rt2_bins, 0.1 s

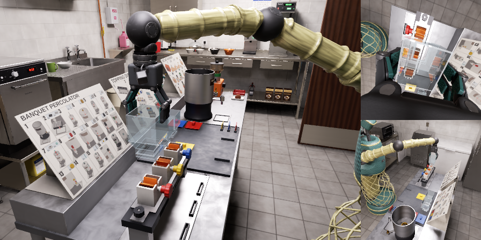R 869 204 360, 0 0 -100, 100 -8 0, 88. Base. Camera 642 829 614, 19 -91 -38, -98 -21 0

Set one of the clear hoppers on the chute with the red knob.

0 124 140 125 128 128 128 83 128 128 128
